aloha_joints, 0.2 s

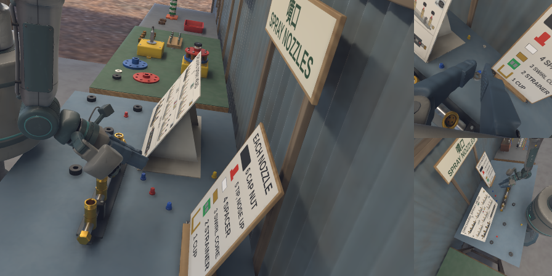R joints 61 60 128 117 62 -19, 420 -293 963, 85 10 -52, 20 -97 16, 15. Torso joints 373. Base. Camera 317 -1025 1460, 29 83 -48, 96 -24 16
[1.059, 1.045, 2.230, 2.041, 1.088, -0.327, 0.16, 0.373, 0.000, 0.000, 0.000]

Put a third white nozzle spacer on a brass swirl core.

[1.183, 1.001, 2.294, 1.872, 1.069, -0.357, 0.10, 0.373, 0.000, 0.000, 0.000]
